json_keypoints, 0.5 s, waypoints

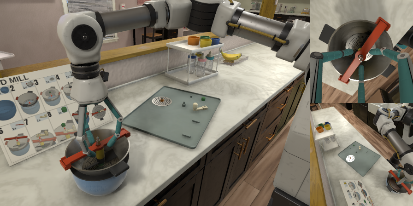R 432 250 137, -1 0 -100, -100 -6 1, 47, tips 0 -30 199, 26 15 199, -26 15 199. Base. Camera 24 437 504, 63 -61 -48, -69 -72 2
{"arm": {"points": [433.7, 250.4, 256.5, 465.9, 252.1, 136.1, 398.6, 247.9, 136.9], "thumb": [0.0, -30.1, 199.2], "index": [25.6, 15.4, 198.9], "middle": [-26.3, 15.1, 199.5]}, "base": [0.0, 0.0, 0.000]}

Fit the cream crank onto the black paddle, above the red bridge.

{"arm": {"points": [436.6, 245.9, 299.9, 467.5, 247.5, 179.5, 402.9, 243.5, 180.3], "thumb": [0.0, -28.1, 199.2], "index": [24.6, 13.6, 199.7], "middle": [-24.3, 14.1, 199.5]}, "base": [0.0, -0.2, 0.000]}
